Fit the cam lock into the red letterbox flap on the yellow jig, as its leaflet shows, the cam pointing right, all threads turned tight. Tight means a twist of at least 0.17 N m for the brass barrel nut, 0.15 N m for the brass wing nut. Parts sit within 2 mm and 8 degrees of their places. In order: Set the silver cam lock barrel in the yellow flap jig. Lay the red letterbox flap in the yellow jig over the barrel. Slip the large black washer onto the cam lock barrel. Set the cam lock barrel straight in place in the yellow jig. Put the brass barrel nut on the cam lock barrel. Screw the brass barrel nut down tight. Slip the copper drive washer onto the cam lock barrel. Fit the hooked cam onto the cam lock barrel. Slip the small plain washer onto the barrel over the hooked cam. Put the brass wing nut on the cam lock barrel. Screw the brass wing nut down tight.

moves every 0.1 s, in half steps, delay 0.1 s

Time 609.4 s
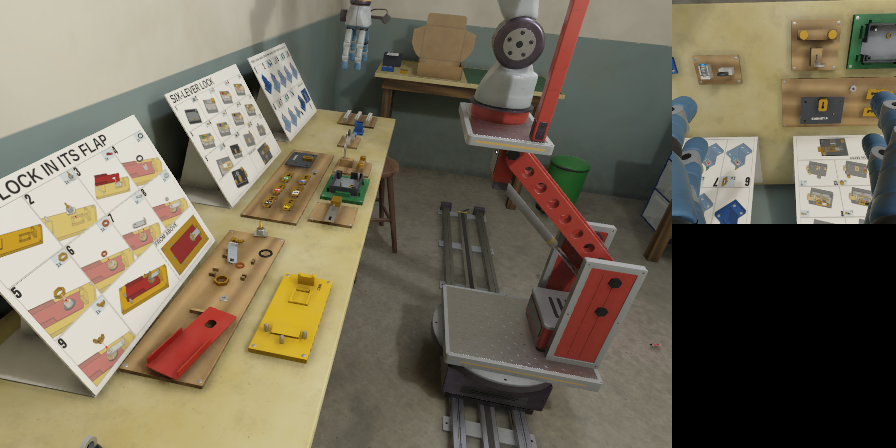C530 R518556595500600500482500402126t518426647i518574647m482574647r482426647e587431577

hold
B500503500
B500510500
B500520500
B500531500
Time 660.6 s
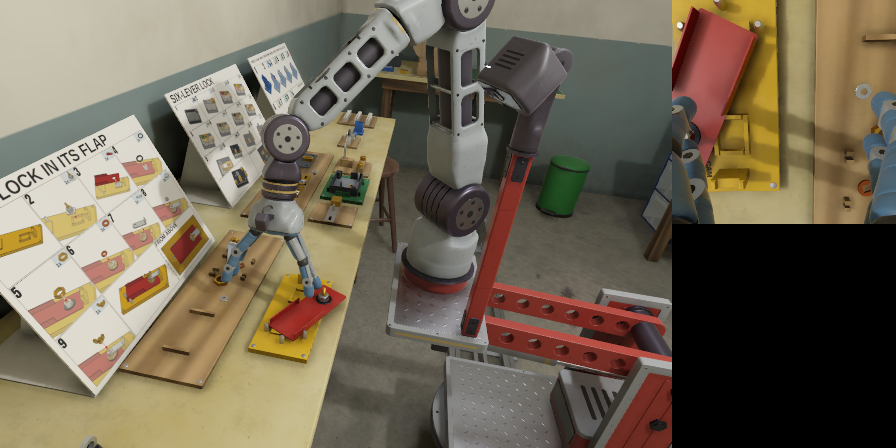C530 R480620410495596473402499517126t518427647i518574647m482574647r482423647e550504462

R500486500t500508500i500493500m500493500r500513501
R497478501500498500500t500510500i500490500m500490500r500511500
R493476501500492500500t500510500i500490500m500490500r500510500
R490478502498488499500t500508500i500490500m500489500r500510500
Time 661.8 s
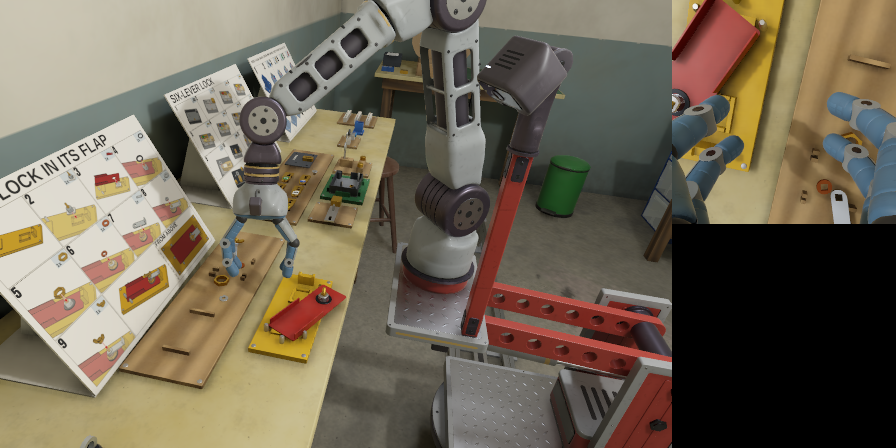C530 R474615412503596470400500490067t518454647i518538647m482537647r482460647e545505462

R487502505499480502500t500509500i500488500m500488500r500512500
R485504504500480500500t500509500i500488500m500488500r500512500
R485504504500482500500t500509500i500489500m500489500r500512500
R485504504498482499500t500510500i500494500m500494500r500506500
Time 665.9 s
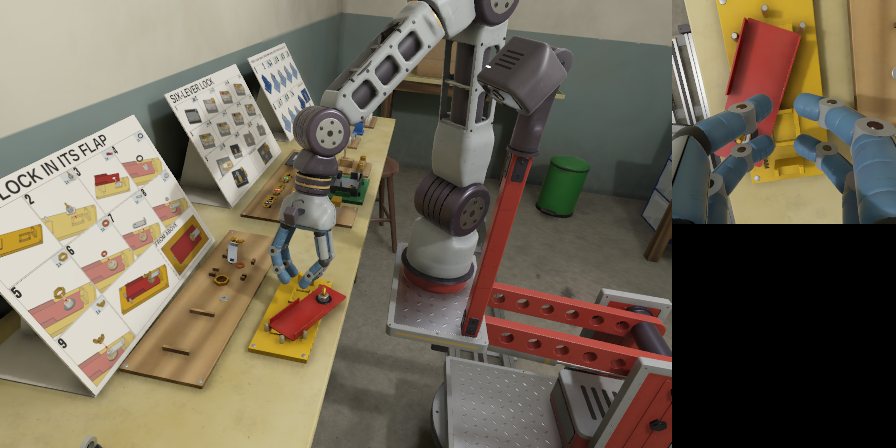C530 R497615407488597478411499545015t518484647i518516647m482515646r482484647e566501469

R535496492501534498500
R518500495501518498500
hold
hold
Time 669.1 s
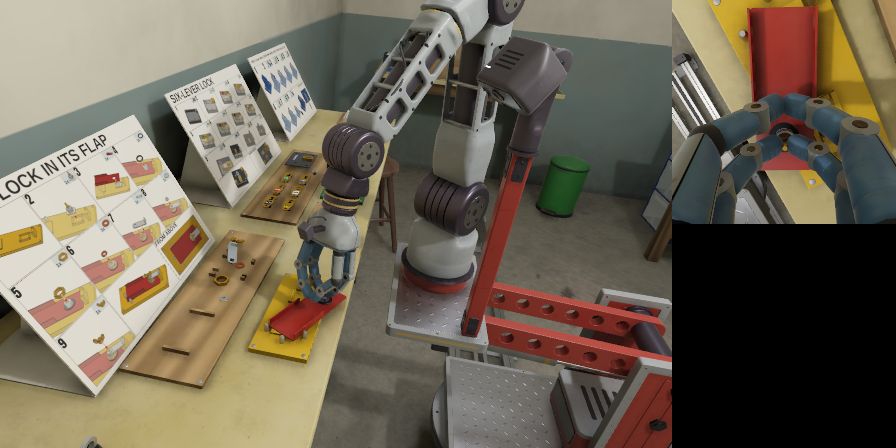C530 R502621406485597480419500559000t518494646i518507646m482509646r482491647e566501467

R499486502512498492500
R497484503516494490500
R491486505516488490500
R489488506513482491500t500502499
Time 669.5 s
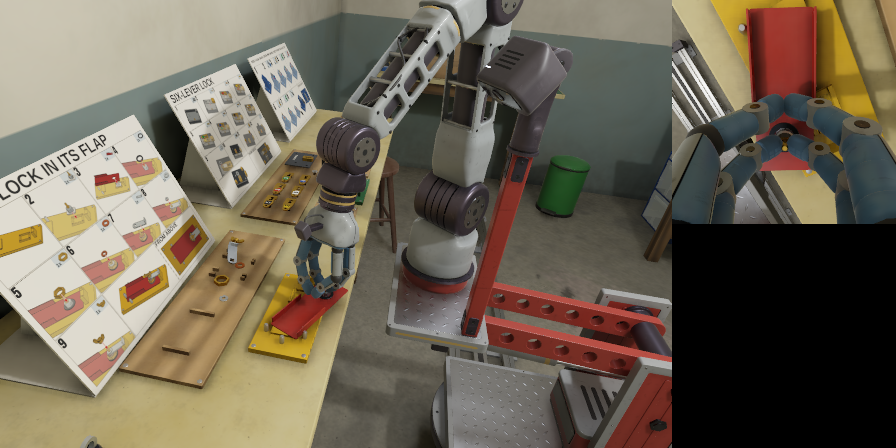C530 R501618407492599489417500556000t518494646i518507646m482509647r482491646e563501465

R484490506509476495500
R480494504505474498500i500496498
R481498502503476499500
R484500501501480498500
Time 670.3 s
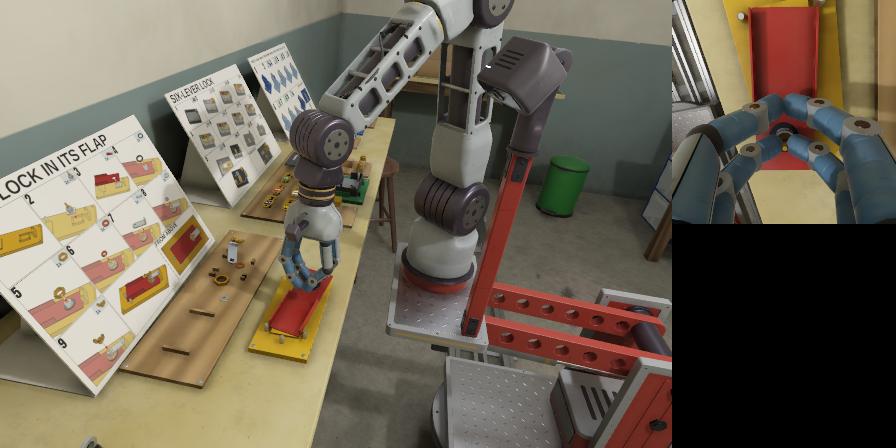C530 R496617408497600492406500534000t518494646i518507646m482509647r482491646e559502462

hold
hold
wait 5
R498498499500496500500
R496498500500492500500
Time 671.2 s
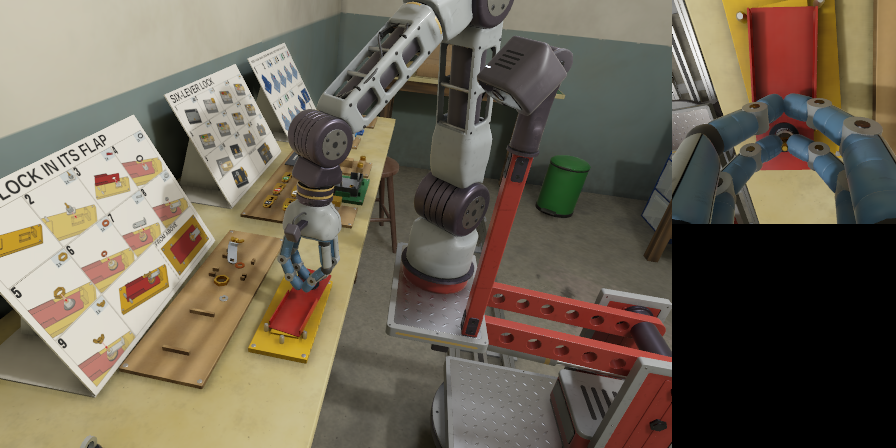C530 R496617408497600492406500533000t518494646i518507646m482509647r482491646e559502463

R495500502500488500500
R495500502500486500500i500497499
R492500503500486500500
R489500499500486500500
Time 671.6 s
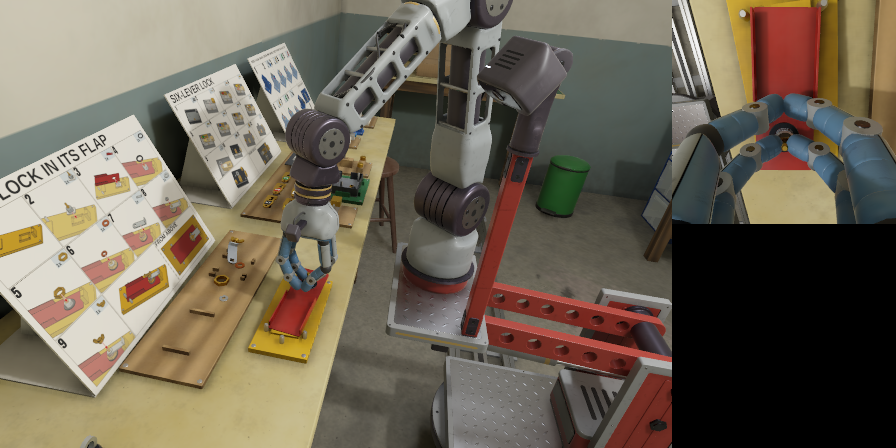C530 R495617409498600492403500523000t518494646i518507646m482509647r482491646e558502462

R488500497500490500500
R492500494
R494500493500502500500
R496502489499508502500
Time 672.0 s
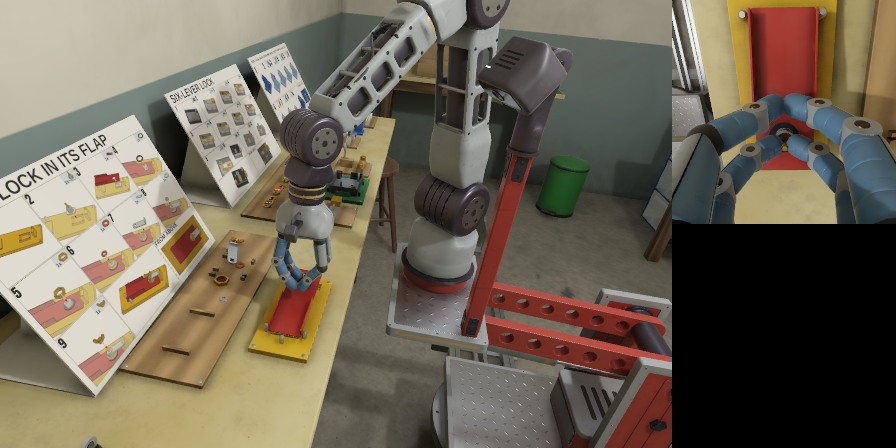C530 R493617408498600492402500519000t518494646i518507646m482509647r482491646e556503461

R496502489499512502500
R499502493498512504500
R499502497498508504500
R500502500497506501500
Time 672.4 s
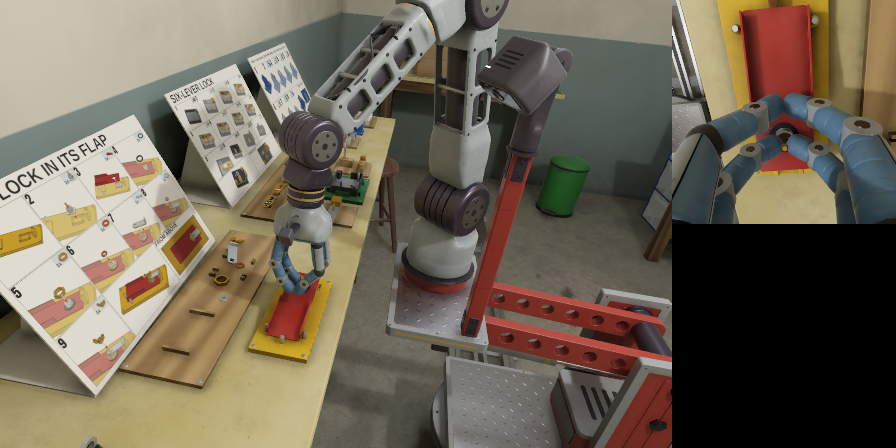C530 R492618406496600491404498526000t518494646i518507646m482509647r482491646e556503461

hold
hold
hold
R499500502499500502500
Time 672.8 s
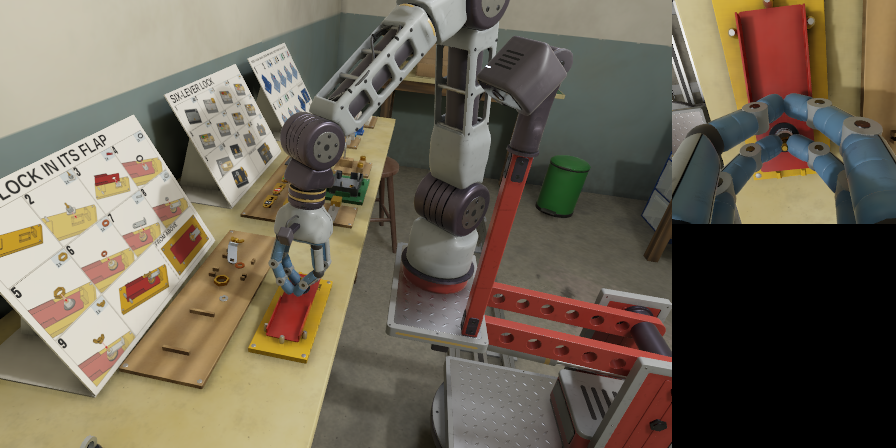C530 R492618406496599490404499528000t518494646i518507646m482509647r482491646e556503461

R499502502497500503500
R500506504493500501500i500496498
R501508507488502501500
R501508507486502502500
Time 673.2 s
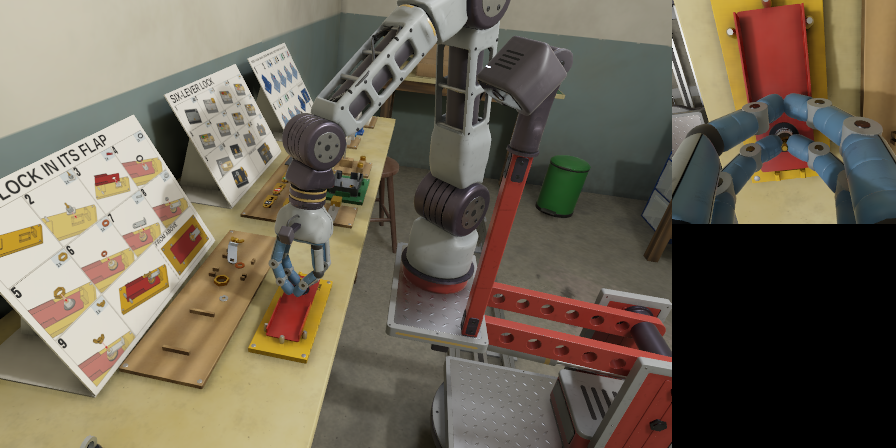C530 R492619407494599484404499529000t518494646i518507646m482509647r482491646e557503462

R501506507485502504500
R499508506488500503500
R500508504490500502500
R498508504
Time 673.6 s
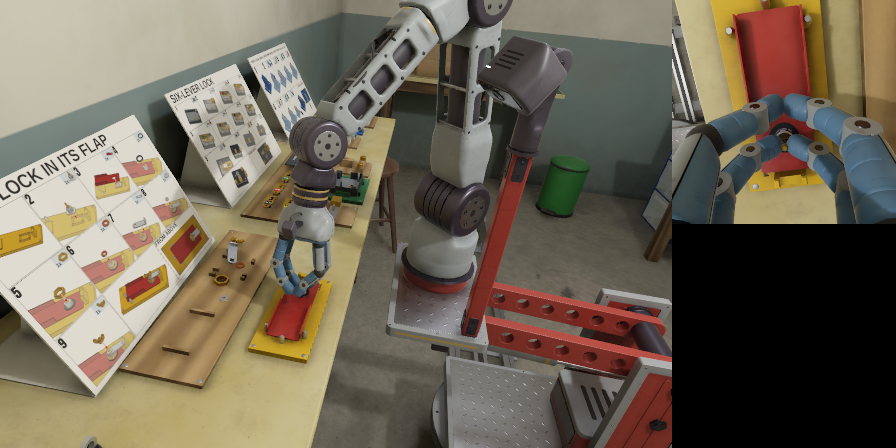C530 R492621408493597477404500529000t518494646i518507646m482509647r482491646e558502464

R501506503
hold
hold
R500502500
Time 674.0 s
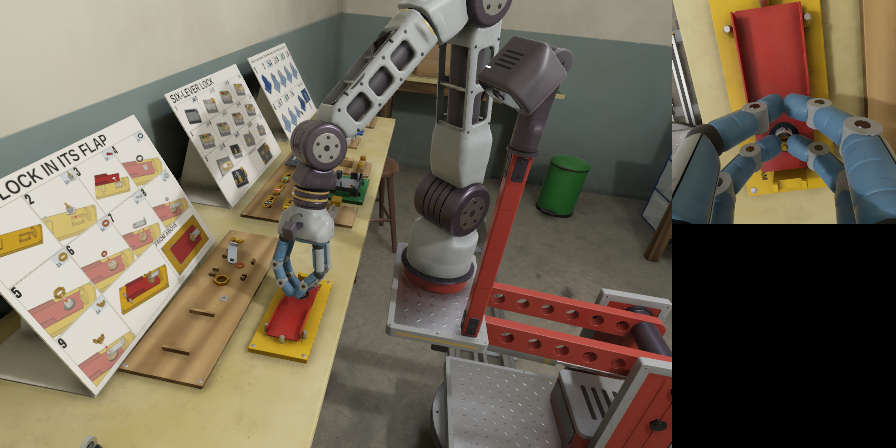C530 R492622408493597476404500529000t518494646i518507646m482509646r482491646e558502464

Rt500500499i500499499m500497498r500504498
Rt500494500i500505500m500503499r500498499
Rt500488500i500511500m500508500r500492500
Rt500488501i500512501m500509501r500490501
Rm500508501r500492501
hold
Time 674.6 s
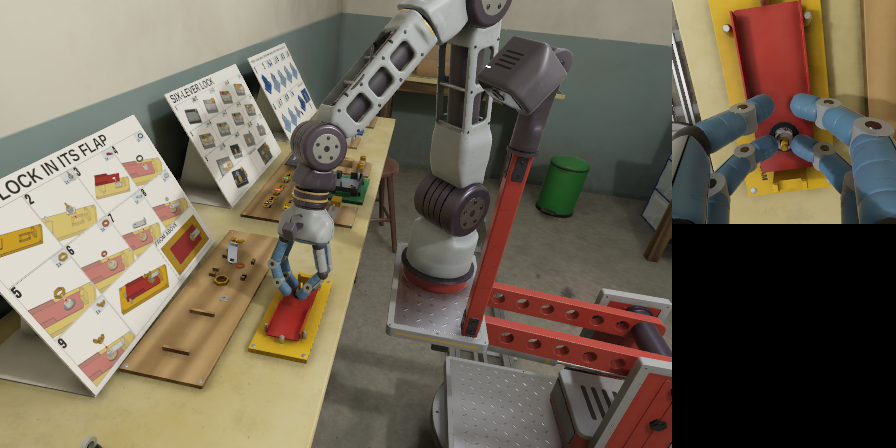C530 R492622408493597476404500529020t518481647i518518646m482517647r482482647e558502464

Ri500501500m500502500
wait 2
Rt500501500
R498488499
R497472501500496500500
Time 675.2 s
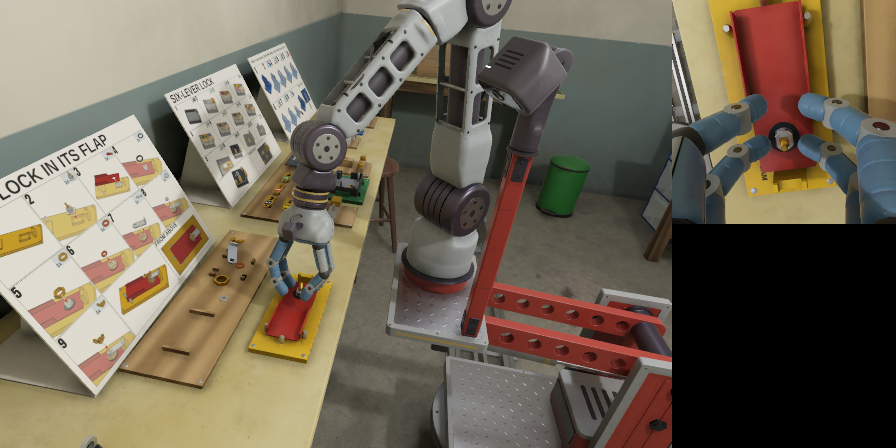C530 R492620408493597476404500529021t518481647i518519646m482519647r482481647e558502464

R478466505497478501500
R452474513496454500500
R427490520494434499500
R417504524494424499500
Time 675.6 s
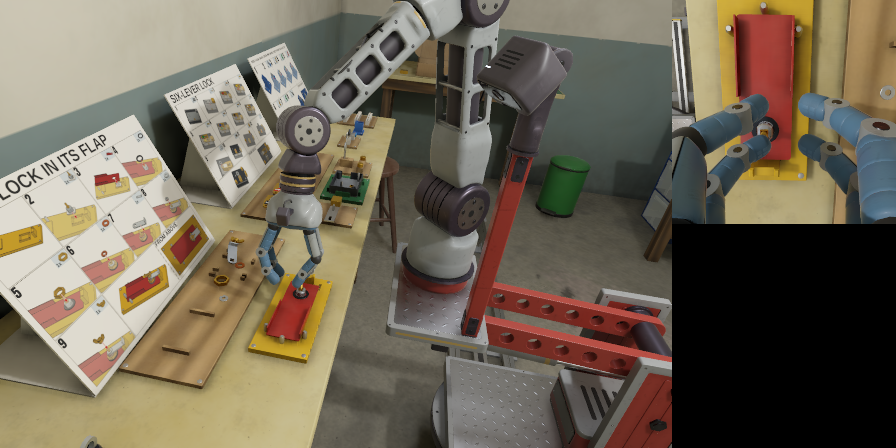C530 R484616410500596472400500502021t518481647i518519646m482519647r482481647e554503464

R412512524494420499500
R412512524494418499500
R418512522495422498500
R427512520496430498500
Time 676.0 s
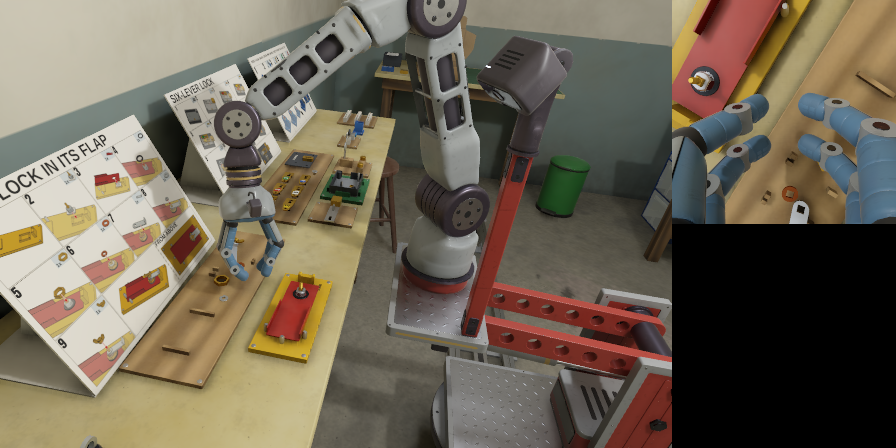C530 R467618415517595473414500449021t518481647i518519646m482519647r482481647e533510460

R443508514496446498500
R460506510498462499500
R478504505498478499500
R490502502
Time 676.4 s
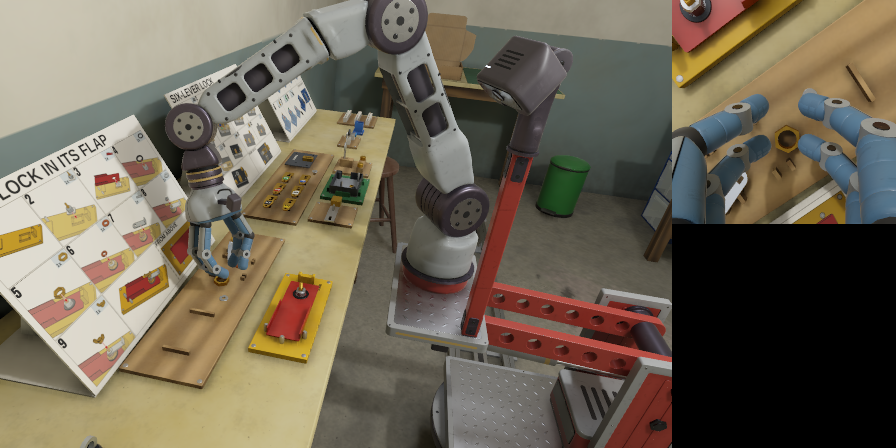C530 R458619417525594477433500426021t518481647i518519646m482519647r482481647e521515457

R498500499500498500500
R500500500
hold
hold
R500504500
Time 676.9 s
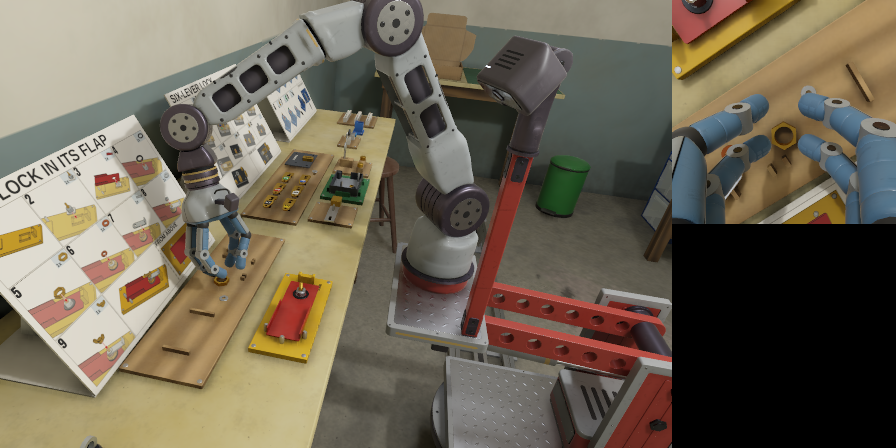C530 R458619417526594477434500425021t518481647i518519646m482519647r482481647e521516457

R500508500
R502512501
R502512501500498500500
R501512503
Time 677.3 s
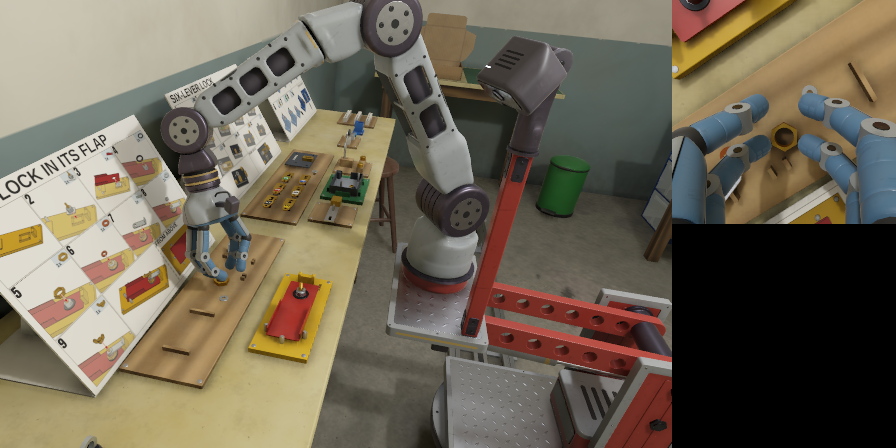C530 R458621417526594477434500425021t518481647i518519646m482519647r482481647e520516457

R499512502
R500512500
R500512500
R500512500
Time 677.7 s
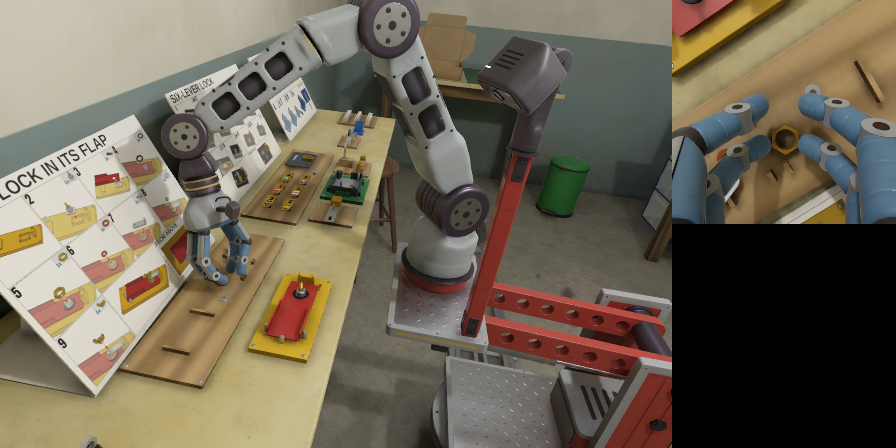C530 R458623418526594477434500425021t518481647i518519646m482519647r482481647e519517457

R500510500
hold
R500502500
hold
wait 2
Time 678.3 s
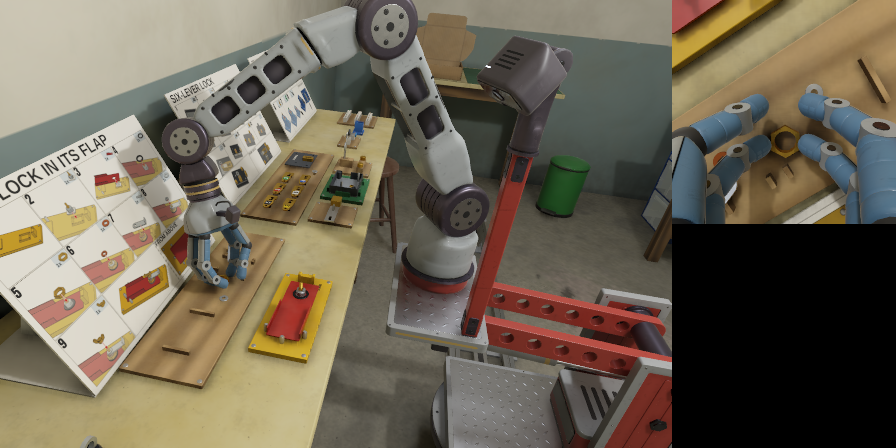C530 R458625418526594477434500425021t518481647i518519646m482519647r482481647e519517457

Rt500504500i500497500m500497500r500504500
R500500500498500499500t500505500i500495500m500495500r500506500
Rt500505500
Rt500505500i500495500m500500499r500501500
Rt500501500i500499500m500497499r500504499
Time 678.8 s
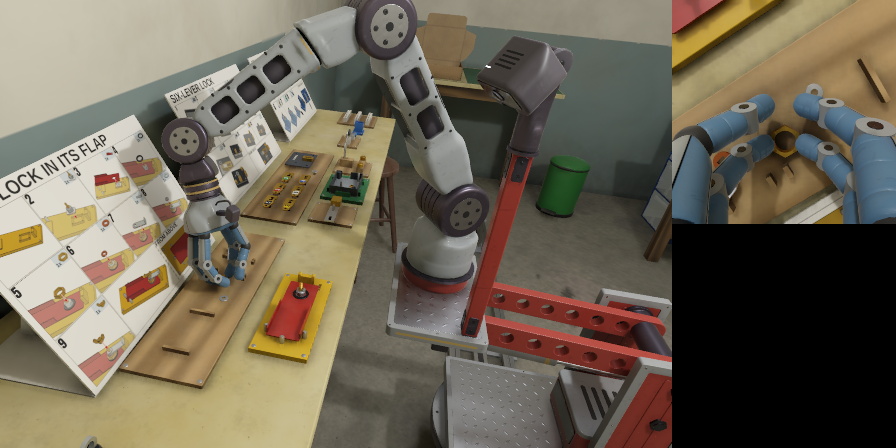C530 R458625418526594477434500425011t518487647i518514646m482517647r482484647e519517457

Rt500504498i500495498m500492497r500509497
Rt500504498i500494497m500490497r500511496
Rt500505498i500493497m500490497r500511496
hold
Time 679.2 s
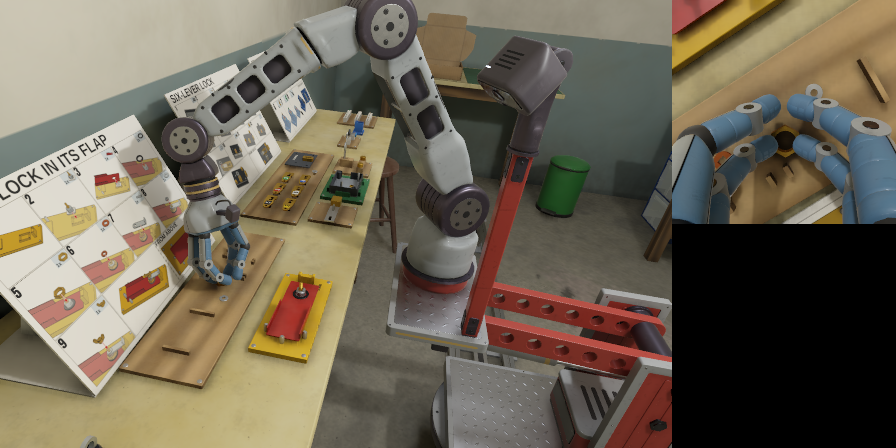C530 R458625418526594477434500425000t518492645i518508644m482515646r482487646e519517457

R500500500
R505492498500492500500i500499500
R512482499500482500500
R524478496500464500500
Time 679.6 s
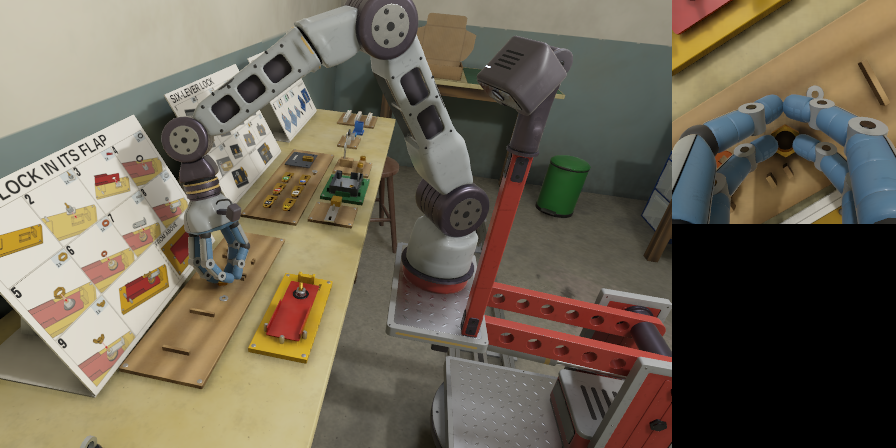C530 R459623417527594478439500421000t518493645i518507644m482515646r482487646e520517457

R535480496500446500500
R545484494500434500500
R549486494500428500500
R551486495501426498500
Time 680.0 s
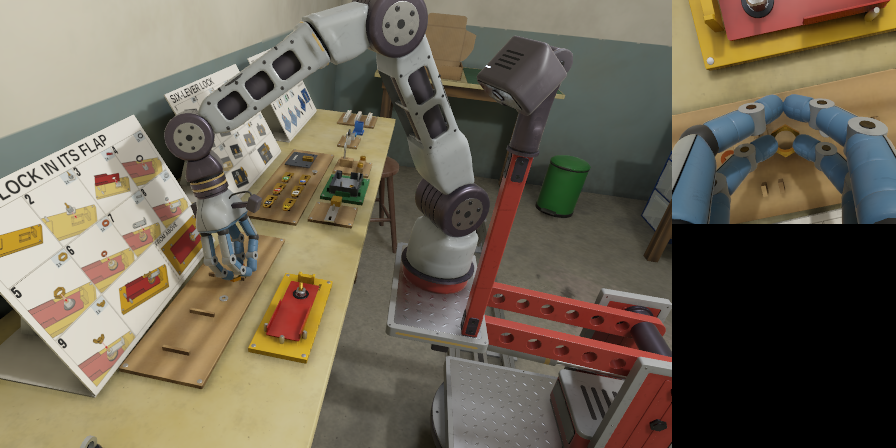C530 R469619417534594494483499401000t518493645i518507644m482515646r482487646e523515454

R551486495502426501500
R552488493502426501500
R553488494500426500500
R553488494500426500500
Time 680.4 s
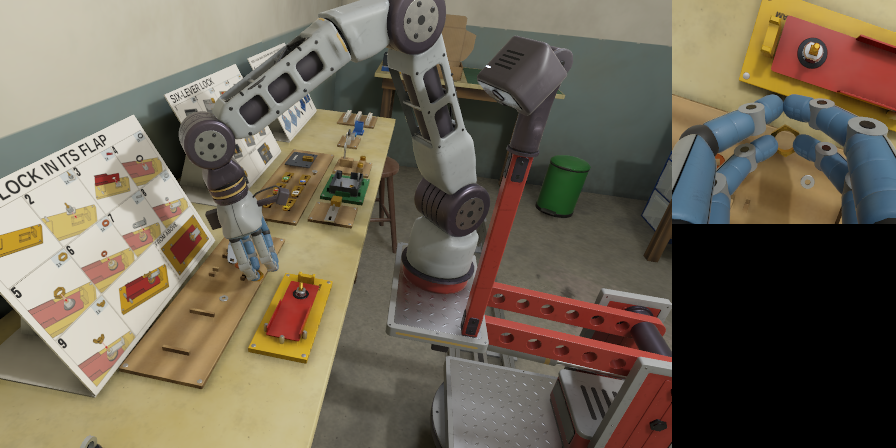C530 R478617416533594510528500404000t518493645i518507644m482515646r482487646e530513450

R553486494500426500500
R553486494500426500500
R553488495500426500500
R548492496500434500500
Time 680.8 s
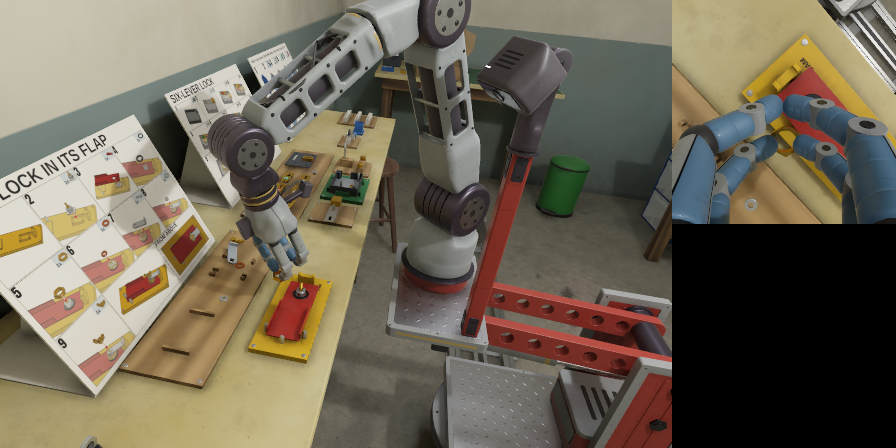C530 R490614416522594526577500436000t518493645i518507644m482515646r482487646e540509450

R541496497502444501500
R528504497502460501500
R516508499500476500500
R507510499
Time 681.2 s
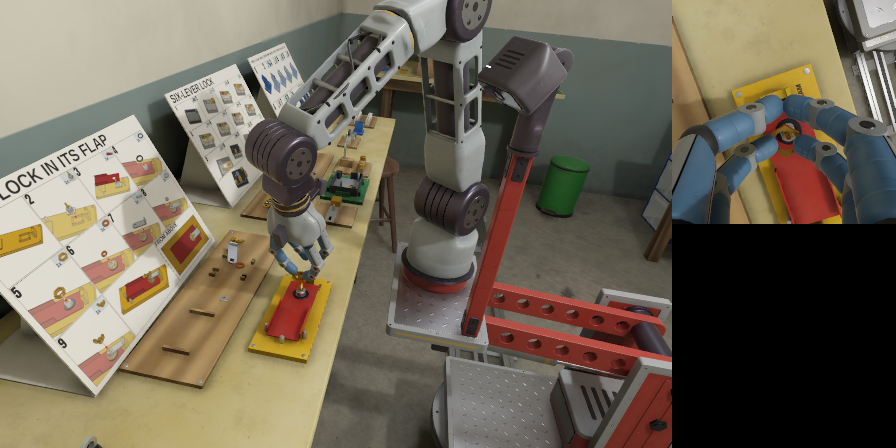C530 R495615415515594531590500457000t518493645i518507644m482515646r482487646e546507450

hold
R500500500500500500500
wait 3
R498502499
R496506498501500498500
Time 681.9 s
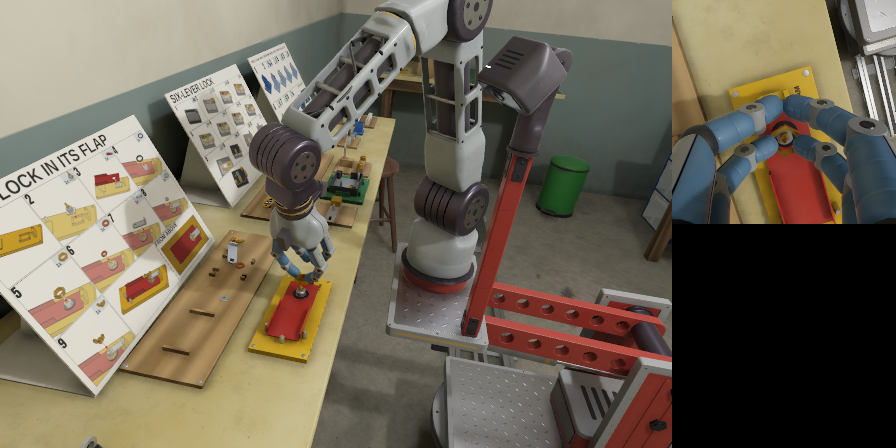C530 R495615415514594531590500457000t518493645i518507644m482515646r482487646e546507450

R496510498
R498512499
R500512500
R500512500
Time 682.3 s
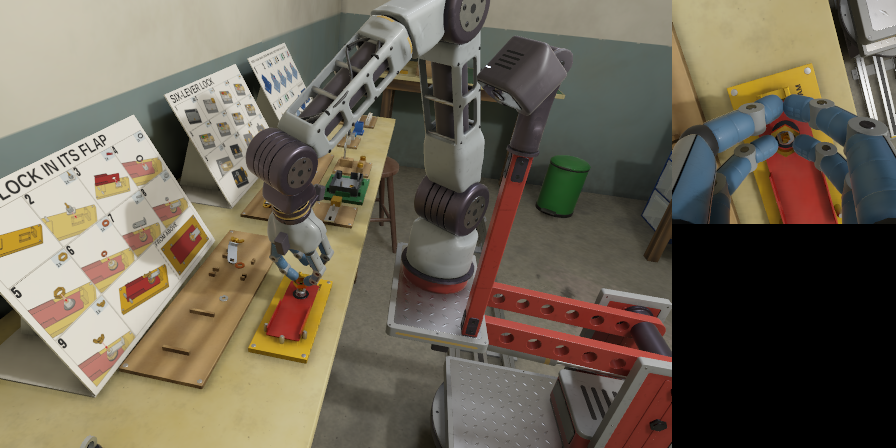C530 R495618415515594531590500457000t518493645i518507644m482515646r482487646e544508448

R500512500
R500512500
R500512500
R500512500
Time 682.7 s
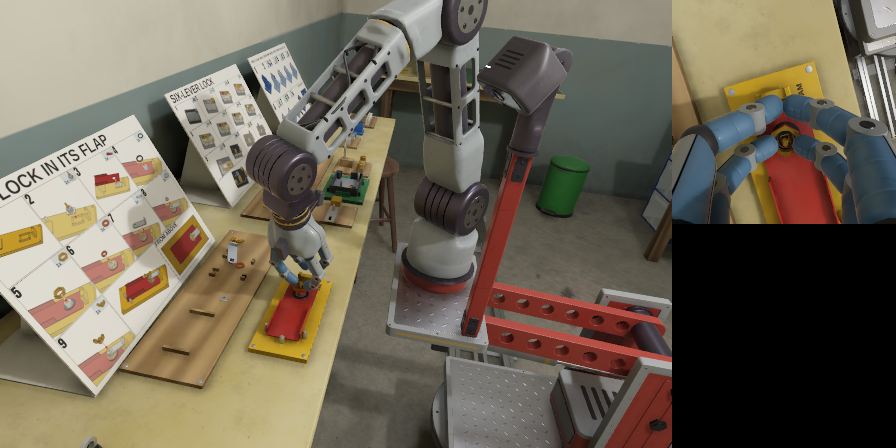C530 R494620415515594531590500457000t518493645i518507644m482515646r482487646e543508448

R500510500
R500508500
R500500500
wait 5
R500500500500504500500
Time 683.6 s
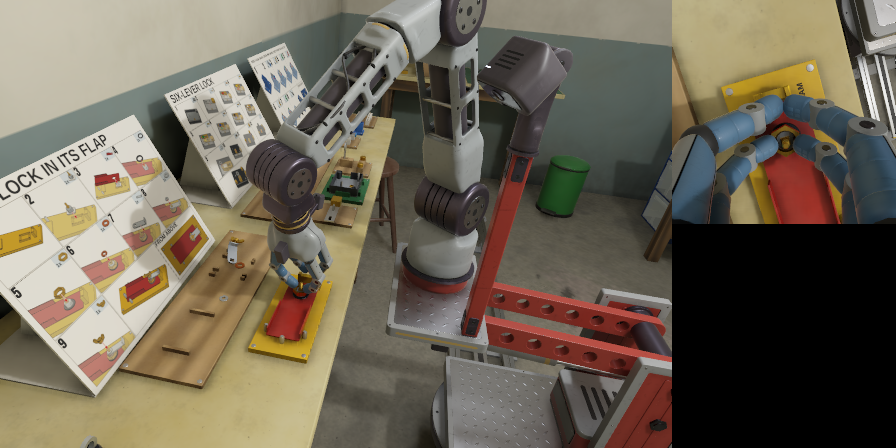C530 R494621415515594531590500457000t518493645i518507644m482515646r482487646e543509447

R502500501500524500500t500503498i500495498m500487495r500512495
R504500500500550500500i500494498m500486495r500513495
R506500496501580498500t500504499
R505500494501600498500t500498501i500503501m500495498r500505498
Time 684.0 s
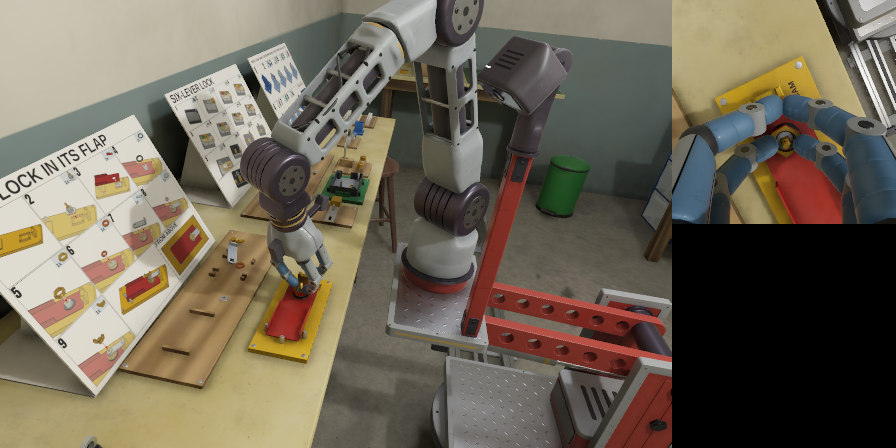C530 R496621414524594525573500431000t518493644i518506644m482515647r482487646e541509448

R505500494500612500500m500495498
R503500493500614500500i500503501
R502500492498614499500t500502499i500497499m500490496r500509496
R499500493498614499500t500505498i500493497m500485495r500513495
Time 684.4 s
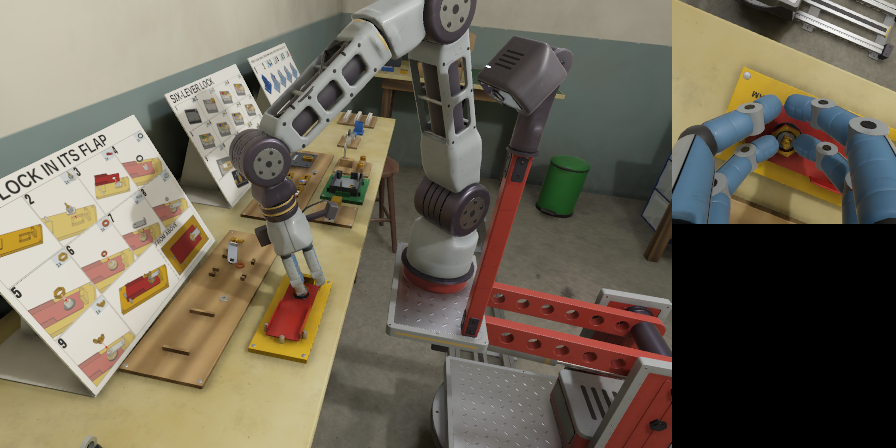C530 R497621412535594497493499400000t518492645i518507644m482515647r482487646e540508453

R497500492500614500500i500493497
R495500491500614500500
R494502493500614500500t500497501i500503501m500494498r500504498
R494502495499614502500r500505498
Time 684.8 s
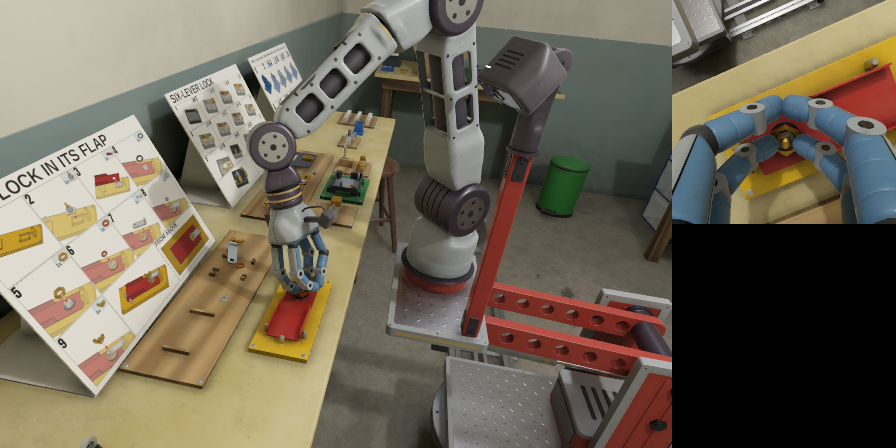C530 R496621410525594475431500427000t518493644i518506644m482515647r482487646e546505460

R491502496500614500500t500498501i500503501
R492500498500614500500t500502499i500497499m500490496r500510496
R491500500500608500500t500506498i500493497m500486495r500514495
R493500501499602502500m500487495
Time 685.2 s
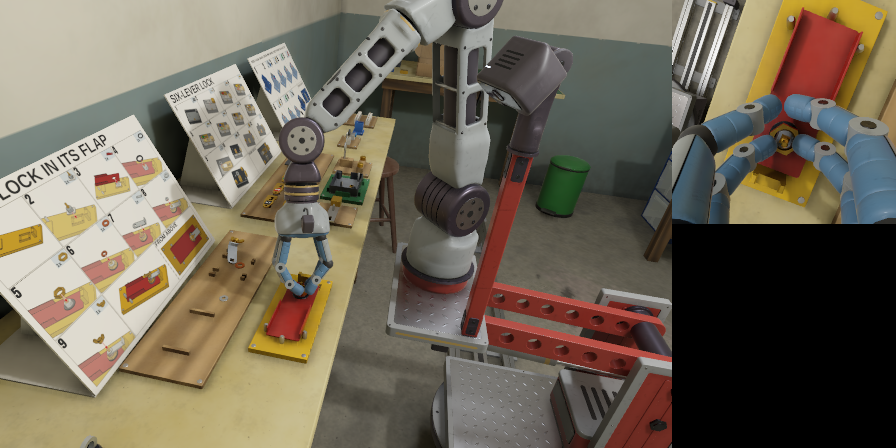C530 R494621408501594465400500497000t518493644i518506644m482514647r482486647e557502465

R493500501499590502500t500503499i500496498m500488495r500513495
R495500502499578502500t500497501i500503501m500496498r500506498
R495500502500568500500
R495500502500566500500
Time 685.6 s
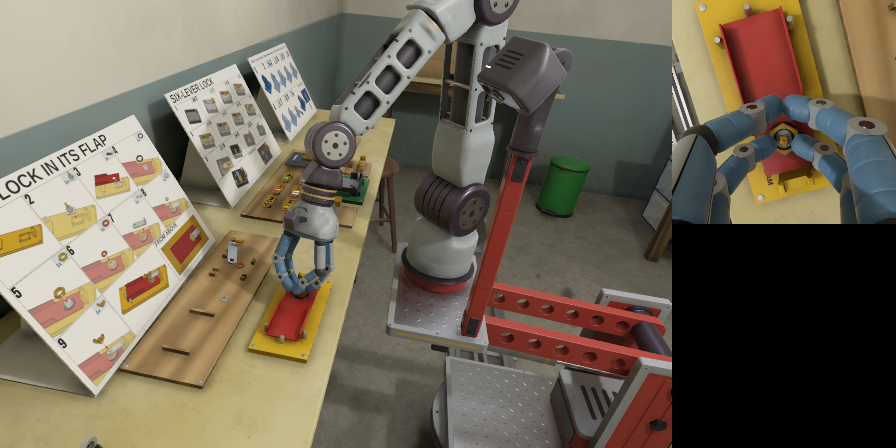C530 R492621409482594470414500552000t518492645i518508644m482514646r482486647e563501468

R495500502500564500500t500502499i500498499m500492497r500510496
R495500502500562500500t500506498i500493497m500488495r500515494
R497500503500562500500m500487495
R497502503500562500500t500504498
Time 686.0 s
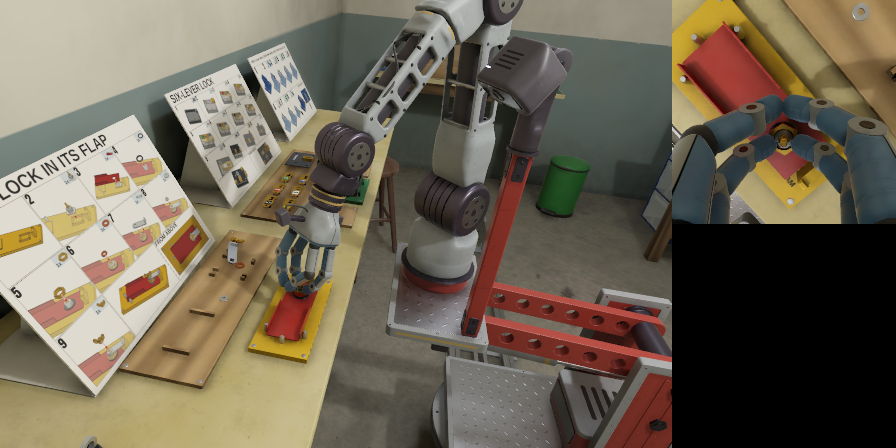C530 R491621410470594483449499586000t518494645i518506643m482514646r482486647e565501467

R497502503500566500500t500497501i500503502m500496499r500506498
R498502504500568500500
R498502504500566500500i500503501m500496498r500506498
R500502504500562500500t500502499i500497498m500491496r500510496
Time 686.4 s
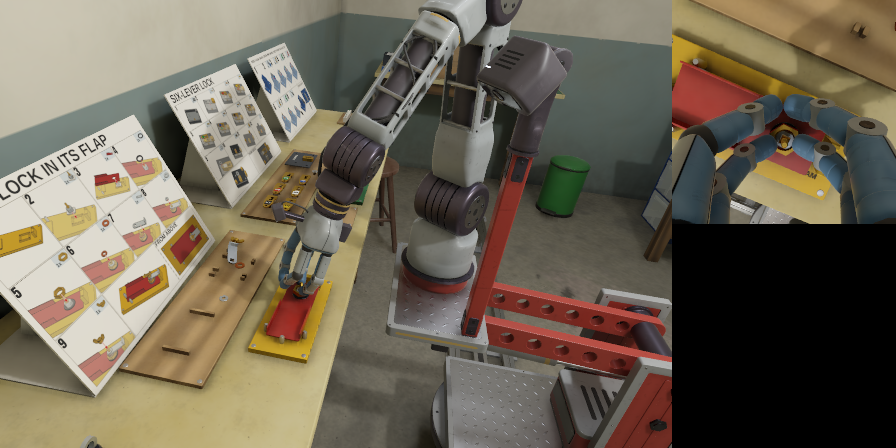C530 R490621411465594496487499599002t518491645i518509645m482514647r482486647e563502464

R498502504500550500500t500505498i500494497m500488495r500513495
Ri500493497m500487495r500514494
R499500502500508500500t500504498
Rt500498501i500503501m500495498r500506498
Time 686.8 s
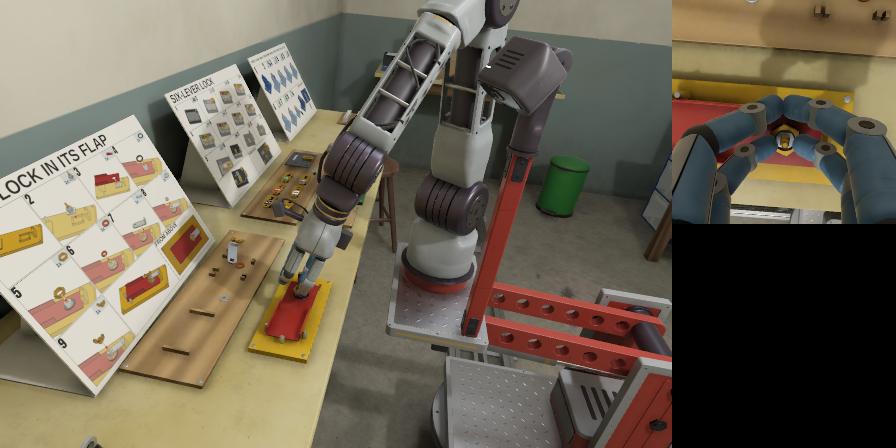C530 R490621412465594504509499600000t518493644i518506643m482514647r482486647e562502462

Rt500497501
Rr500505498
Rt500497501i500504502m500497499r500503499
R500500500t500494501i500507502m500501500r500499500
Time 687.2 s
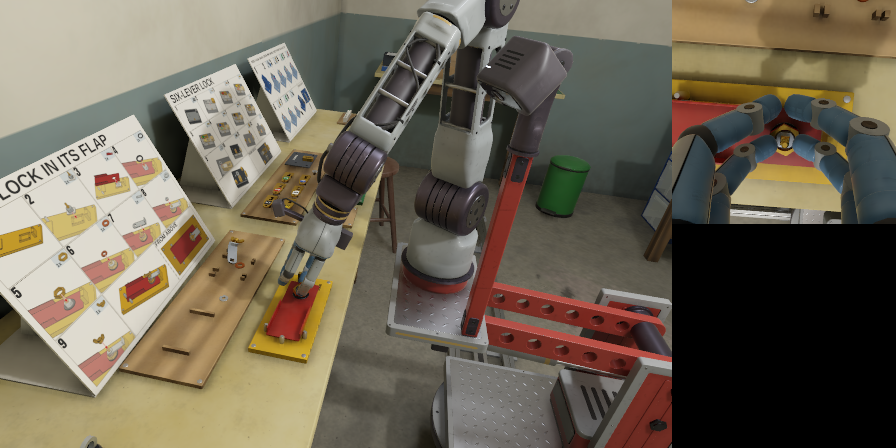C530 R490621412465594504509499600004t518490646i518510645m482514646r482486647e562502462

Rt500491501i500509502m500504500r500495500
Ri500508501m500505500
Rr500495500
R500500500501498498500t500498500r500498500
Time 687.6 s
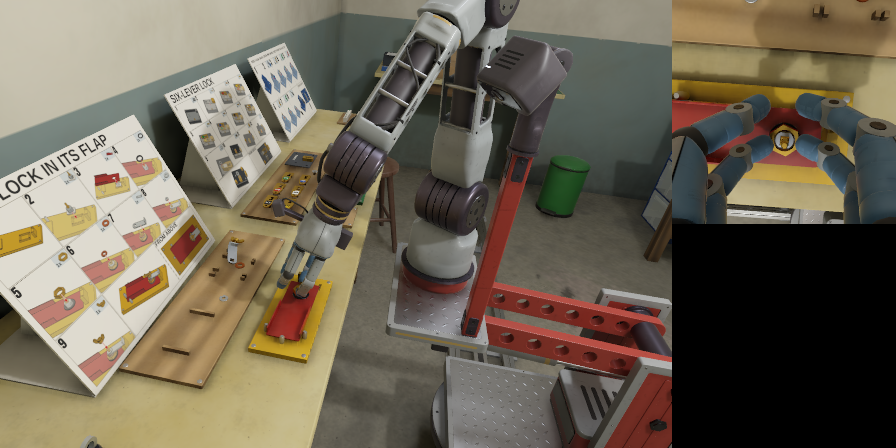C530 R490621412465594504509499600020t518482646i518518646m482518646r482482647e562502462

R496500498501484489500
R493500497499466478500
R491500496499448473500
R495500491501430483500
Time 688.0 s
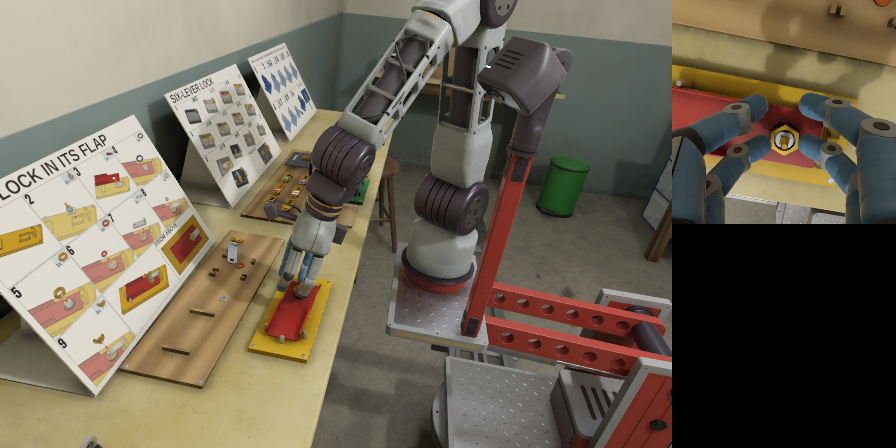C530 R489621411477597498488499599022t518481646i518519647m482519647r482481647e559502462

R501500489501414494500
R504500491500406500500
R506500492499404502500
R510500493499404502500
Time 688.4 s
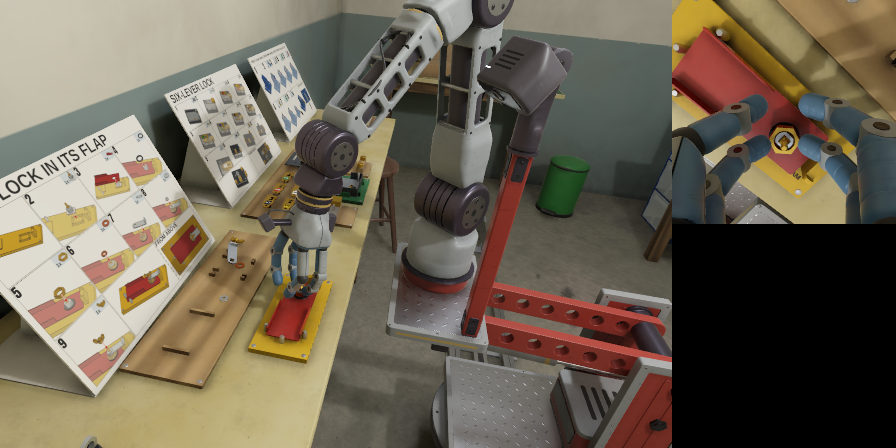C530 R490621409485598486432500574022t518481646i518519647m482519647r482481647e559502463

R509500495500404500500
R511500496500404500500
R511500496500400500500
R512500499500394500500
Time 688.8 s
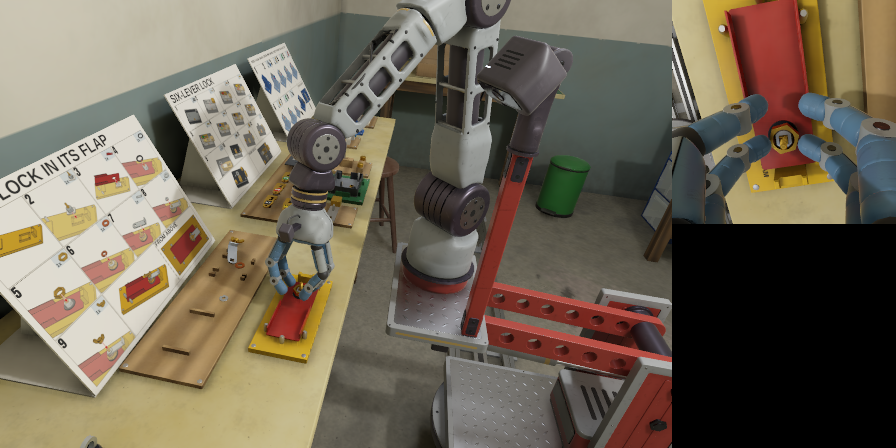C530 R493621408497598479401500515022t518481646i518519647m482519647r482481647e557502463

R511500501500390500500
R514500504500388500500
R513500506500386500500
R509502509500386500500
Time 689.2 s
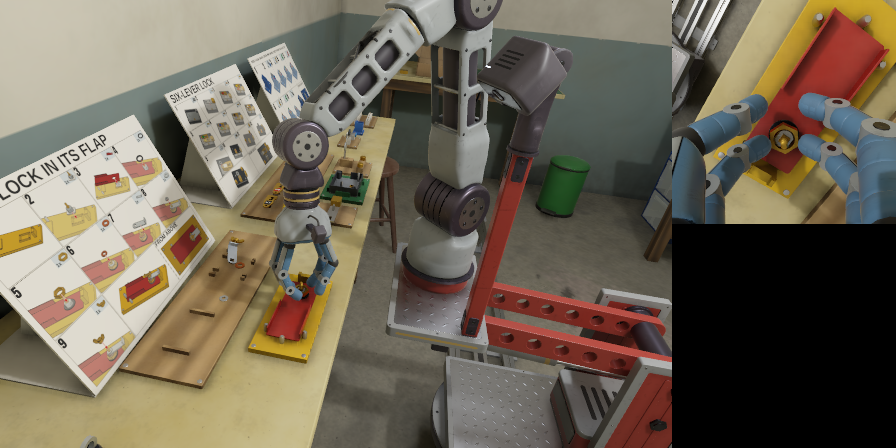C530 R496621409514598484425500433022t518481646i518519647m482519647r482481647e552504460

R508502510500388500500
R506502511500394500500
R505504509500412500500
R501504507500434500500
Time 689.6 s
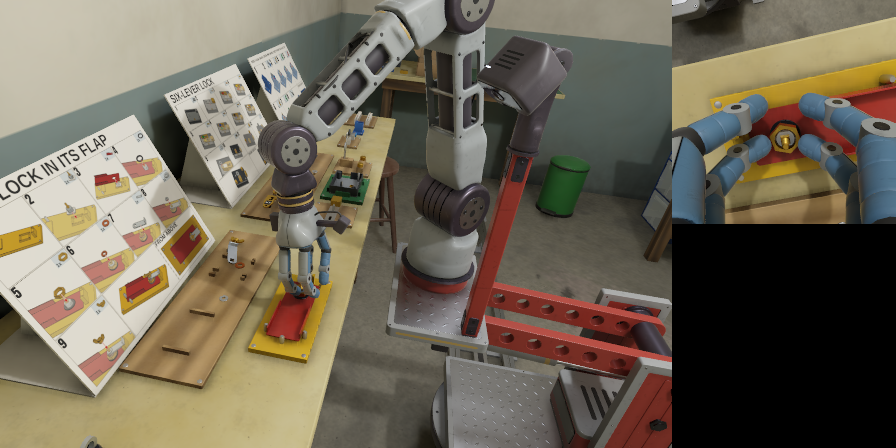C530 R497622411520598495478500402022t518481646i518519647m482519647r482481647e548505457

R500502504500462500500
R499500502
hold
hold
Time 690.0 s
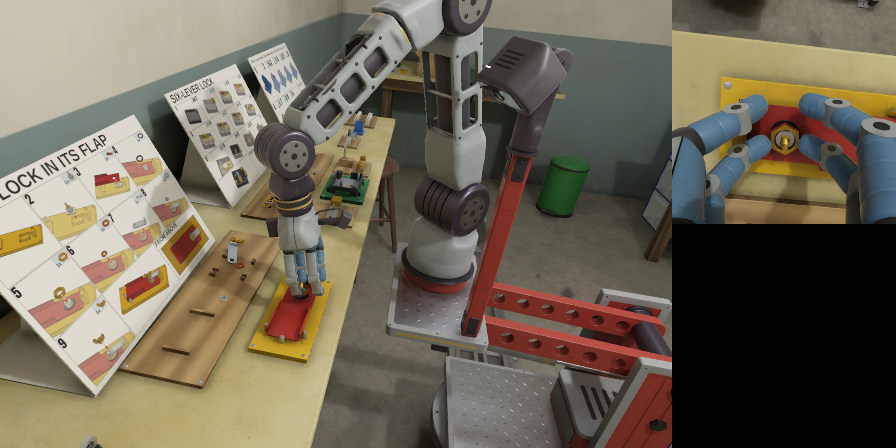C530 R497622412521598499495500400022t518481646i518519647m482519647r482481647e547505456

R500500500502502501500t500503500i500497500m500497500r500504500
R500500500500504500500t500505500i500495500m500495500r500505500
Rr500505500
Rt500505500i500495500m500495500r500505500
Rt500501500i500498500m500499500r500502500
